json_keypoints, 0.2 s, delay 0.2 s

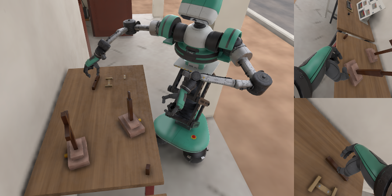R 521 -510 99, -3 -1 -100, 77 -64 -1, 38, tips 14 20 125, 24 73 125, 6 74 125, -10 40 66, -21 39 60. L 589 80 169, 49 -74 -47, -61 -67 42, 18, tips 17 -23 107, 17 -70 108, 6 -44 74, -10 -40 66, -21 -39 60. Base. Camera 1231 430 855, -62 -43 -65, -57 82 0
{"right": {"points": [524.2, -508.9, 219.3, 498.6, -491.4, 99.7, 543.4, -528.6, 98.9], "thumb": [14.5, 20.2, 124.8], "index": [23.5, 73.3, 125.2], "middle": [6.4, 73.6, 125.4], "ring": [-10.0, 40.1, 65.9], "little": [-21.4, 39.1, 59.6]}, "left": {"points": [530.2, 168.9, 224.7, 576.8, 67.3, 176.9, 600.4, 93.0, 160.7], "thumb": [17.0, -23.3, 107.0], "index": [16.9, -69.9, 107.8], "middle": [6.3, -43.6, 73.8], "ring": [-9.6, -40.3, 65.7], "little": [-21.2, -39.1, 59.7]}, "base": [0.0, 0.0, 0.000]}

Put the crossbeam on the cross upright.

{"right": {"points": [495.5, -537.4, 193.1, 477.9, -513.6, 73.1, 511.3, -561.7, 73.0], "thumb": [14.5, 19.9, 124.8], "index": [23.7, 73.4, 125.5], "middle": [6.4, 73.8, 125.5], "ring": [-10.2, 40.5, 65.4], "little": [-21.0, 39.3, 59.1]}, "left": {"points": [530.9, 169.9, 223.8, 577.4, 67.9, 176.8, 601.0, 93.4, 160.4], "thumb": [17.0, -22.8, 107.1], "index": [16.8, -70.3, 107.7], "middle": [6.3, -43.6, 73.9], "ring": [-9.7, -40.2, 65.6], "little": [-20.9, -39.2, 59.1]}, "base": [0.1, 0.0, 0.000]}
